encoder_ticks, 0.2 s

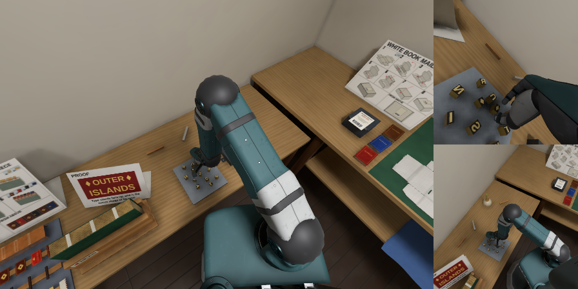R joints -31 58 121 -36 -4, 452 249 54, 2 -4 -100, 83 56 0, 12, tips 15 28 124, 15 66 125, 6 44 74. Torso joints 785. Base. Head -2 58. Camera 9 171 923, 53 -2 -85, -3 -100 0
1697,2709,3423,1640,2004,12,15,28,124,15,66,125,6,44,74,785,0,0,2048,2026,2707

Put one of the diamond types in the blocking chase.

1689,2732,3406,1629,1968,5,15,33,124,15,61,125,6,44,74,785,0,0,2048,2027,2707
